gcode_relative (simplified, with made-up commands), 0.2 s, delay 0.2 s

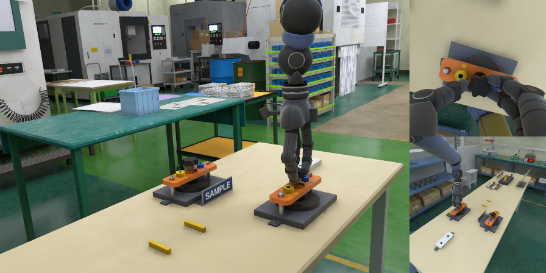R 657 -138 102, -1 0 -100, -44 -90 0, 33, tips 0 -28 176, 15 26 177, -15 28 178. Base. Camera 833 729 417, 5 -97 -25, -100 -3 -6

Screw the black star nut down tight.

G91 G1 X0.4 Y-1.4 Z-0.1 A0.1 B0.2 C-21.1 S17.9
M100 (thumb) 0.0 -0.9 0.5
M100 (index) 0.0 1.0 0.2
M100 (middle) 0.0 1.0 0.9
